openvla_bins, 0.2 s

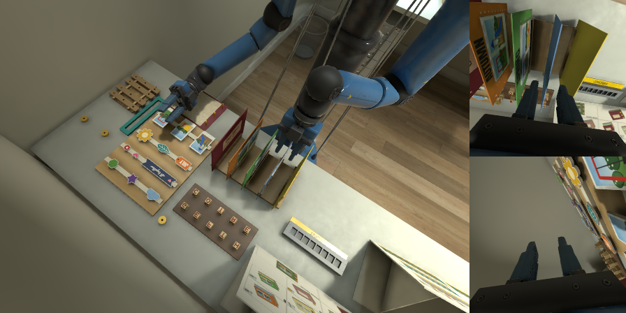R -227 -140 804, -50 74 -44, 30 63 71, 36. L 146 -15 690, -21 64 74, 83 52 -21, 33. Base. Camera 788, 8 -45 -89

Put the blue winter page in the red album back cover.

139 96 125 119 79 113 98 128 128 128 128 128 128 89 128 128 128
